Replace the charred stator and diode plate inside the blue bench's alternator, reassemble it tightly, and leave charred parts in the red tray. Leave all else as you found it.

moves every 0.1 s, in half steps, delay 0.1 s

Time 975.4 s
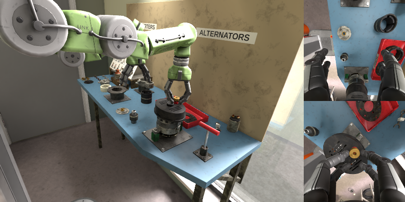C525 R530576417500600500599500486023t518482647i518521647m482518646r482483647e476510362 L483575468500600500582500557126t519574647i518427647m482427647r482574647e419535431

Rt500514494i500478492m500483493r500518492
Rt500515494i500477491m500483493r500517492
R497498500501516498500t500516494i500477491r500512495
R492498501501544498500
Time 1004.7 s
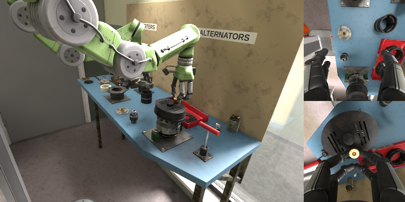C525 R536577423500600500474500597020t518482647i518518647m482506643r482493643e481524368 L483575468500600500582500557126t519574647i518427647m482427647r482574647e419534431

R497498500t500510496i499487495m500497498r500503498
Rt500503499i500495499m500499500r500501500
Rt499500500i500501500m500501500r500499500
Rt500499500m500501500r500499500
Rt500499500i500502500m500502500r500498500
Rt500498500i500503500m500502500r500497500
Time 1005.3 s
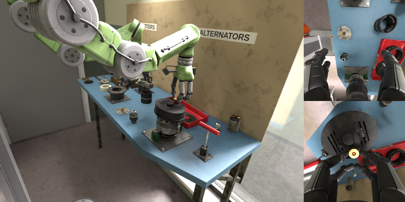C525 R535577423500600500474500596024t518480647i518520647m482507643r482492643e482524369 L483575468500600500582500557126t519574647i518427647m482427647r482574647e419534431

Rt500495499i500505500m500508501r500492501
Rt500495499i500503499m500512502r500489502
Rt500498500i500502500m500512503r500489503
Rt500501500m500509503r500492503
R498498499500496500500r500495502
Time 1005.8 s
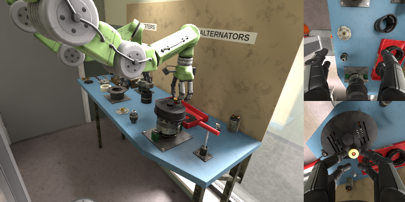C525 R535577423500600500474500596033t518475647i518523647m482517645r482482645e482524369 L483575468500600500582500557126t519574647i518427647m482427647r482574647e419534431

R497498503500474500500m500503501
R495498506500446500500r500498500
R492498509500418500500
R489498509500398500500m500501500
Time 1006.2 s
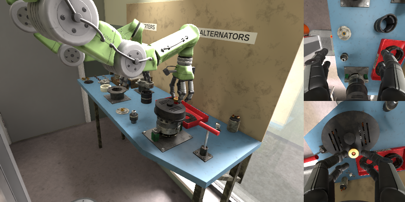C525 R535577424500600500456500590032t518477647i518524647m482522647r482478647e482524369 L483575468500600500582500557126t519574647i518427647m482427647r482574647e419534431

R485498508500390500500
R482500506500388500500
R482498503500388500500
R482498500500388500500
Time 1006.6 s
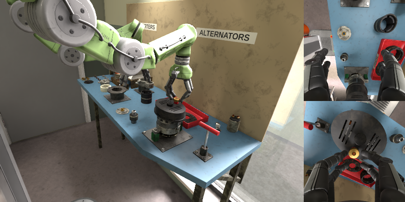C525 R533577426500600500406500535032t518477647i518524647m482523647r482477646e480522370 L483575468500600500582500557126t519574647i518427647m482427647r482574647e419534431

R481498497500388500500
R482498493500388500500e489490491
R483500489500388500500
R485500487500388500500
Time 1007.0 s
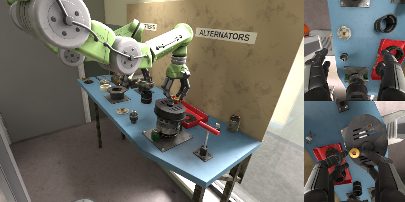C525 R529577426500600500410500457031t518477647i518523647m482523647r482477646e478521369 L483575468500600500582500557126t519574647i518427647m482427647r482574647e419534431

R489500485500388500500
R491500482500388500500
R494500482500388500500
R497498482500388500500
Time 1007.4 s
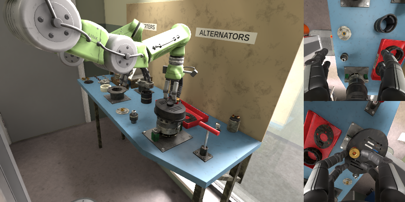C525 R527577423500600500468500405031t518477647i518523647m482523647r482477646e476520366 L483575468500600500582500557126t519574647i518427647m482427647r482574647e419534431

R501498480500388500500
R505500481500388500500
R508500484500388500500
R509498486500390500500
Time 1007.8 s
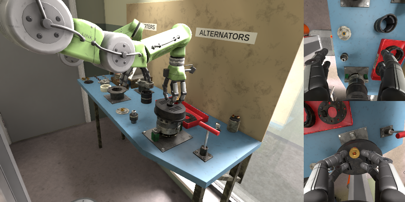C525 R527577420500600500547500412031t518477647i518524647m482523647r482477646e475519363 L483575468500600500582500557126t519574647i518427647m482427647r482574647e419534431

R509498489500406500500
R508498494500426500500
R505500494500458500500
Rr500502500
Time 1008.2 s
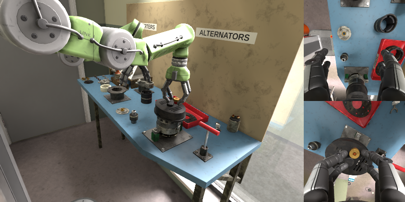C525 R529577418500600500592500460031t518477647i518524647m482523647r482475646e475516362 L483575468500600500582500557126t519574647i518427647m482427647r482574647e419534431

R498500499500498500500
hold
Rt500503500i500496500m500497500r500503500
Rt500505500i500494500m500495500r500505500
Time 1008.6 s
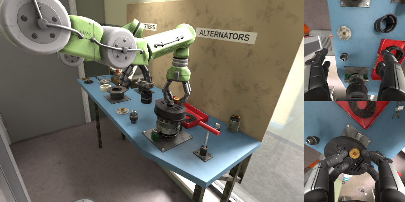C525 R530577418500600500594500467031t518477647i518524647m482523647r482477646e476516363 L483575468500600500582500557126t519574647i518427647m482427647r482574647e419534431

Rt500505500
Rt500505500i500497499m500495500r500504500
Rt500504500i500499499m500496500r500504500
Rt500507498i500488496m500491497r500509498
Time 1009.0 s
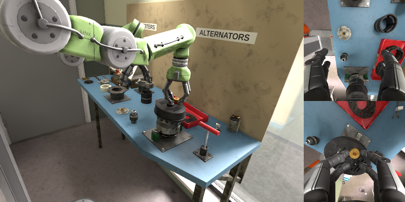C525 R530577418500600500594500467023t518482647i518520647m482518647r482481646e476516363 L483575468500600500582500557126t519574647i518427647m482427647r482574647e419534431

Rt500519491i500470486m500474487r500526488
Rt500529484i500457474m500463476r500537477
R498498499500504500500t500525487i500462479m500474484r500526484
R494498500500530500500t500521489i500467483m500483491r500517490
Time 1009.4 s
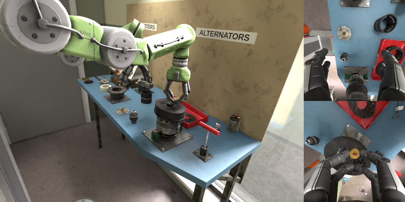C525 R529577418500600500594500466019t518484646i518518646m482504641r482494641e475516363 L483575468500600500582500557126t519574647i518427647m482427647r482574647e419534431

R490498502500560497500t500519491i500469486m500486493r500515493
R488498505500588497500t500518492i500471487m500487494r500513494
R487498510500608500500m500488494
R488498514502618501500t500517492i500472487r500512493
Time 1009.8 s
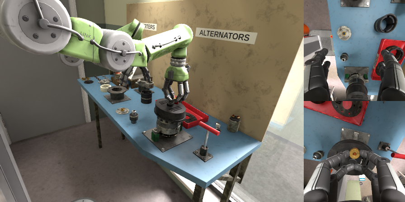C525 R528577419501600500568499427019t518483646i518518646m482505641r482494642e475518363 L483575468500600500582500557126t519574647i518427647m482427647r482574647e419534431

R492498516500620500500i500473488m500489494r500511494
R494498516500620500500t500516493i500474489m500490495
R497498516501620498500r500510495
R503498515501618498500
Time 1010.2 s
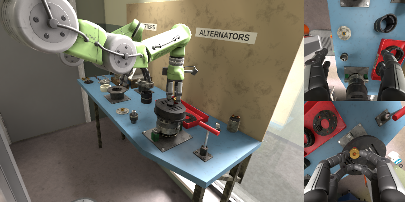C525 R527577422500600499489499401019t518483646i518518646m482505642r482494642e475520365 L483575468500600500582500557126t519574647i518427647m482427647r482574647e419534431

R506498515500620500500
R508498512500620500500
R511498512501620498500
R512498507501620498500
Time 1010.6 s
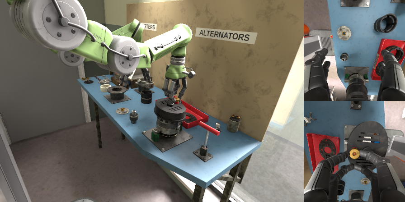C525 R529577425500600499418500443019t518483646i518518646m482505642r482494642e477521368 L483575468500600500582500557126t519574647i518427647m482427647r482574647e419534431

R515498504501620498500
R516498500501620498500
R514498499503618500500
R514498499503602500500
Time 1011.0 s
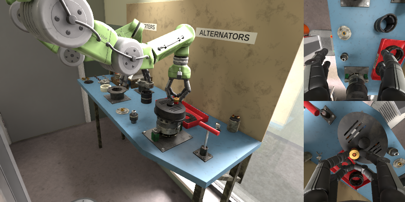C525 R532577426501600500403501524019t517483646i518518646m482505642r482494642e480522369 L483574467500600500582500557126t519574647i518427647m482427647r482574647e419534431

R509498495500582500500
R504498495500548500500
R498500496500520500500
Ri499477490
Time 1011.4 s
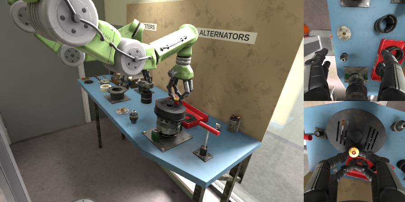C525 R535577426500600500425500566018t516483646i518517646m482505642r482494642e481523370 L483575468500600500582500557126t519574647i518427647m482427647r482574647e419534431

Ri499477490
Rt501513495i499482493m500493497r500508497
Rt501504499i500494498m500497499r500503499
Rt500499500i500501500m500501500r500499500
Rt500499500m500501500
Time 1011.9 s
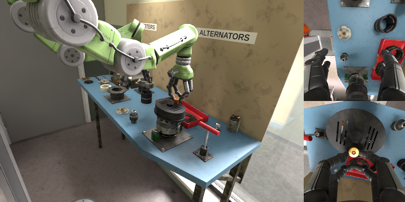C525 R534577426501600500425500566019t516482647i518517646m482505642r482493643e481523370 L483575468500600500582500557126t519574647i518427647m482427647r482574647e419534431

Rt500499500i500502500m500502500r500498500
Rt501498500i500502500m500502500r500498500
Rt501495499i500505500m500508501r500492501
Rt502490499i500509500m500516503r500485503
